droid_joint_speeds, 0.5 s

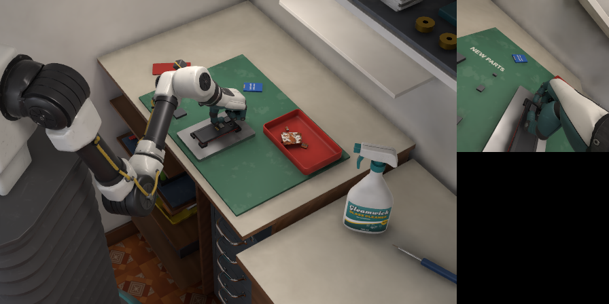R joints 5 14 105 -9 -82 40, 450 -363 923, 0 0 -100, 78 -62 0, 10, tips 18 29 106, 18 64 108, 7 43 74, -10 40 66, -21 39 60. Torso joints 442. Base. Camera -760 -795 2172, 64 23 -73, 33 -94 -1

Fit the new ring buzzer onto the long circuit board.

[0.00, 0.00, 0.00, 0.00, 0.00, 0.00, 0.98, 0.000, 0.009, -0.002, 0.002, -0.015, 0.000, 0.000, 0.000, 0.000, 0.000, 0.000, 0.000, 0.000, 0.000, 0.000, 0.000, 0.000, 0.000, 0.000]
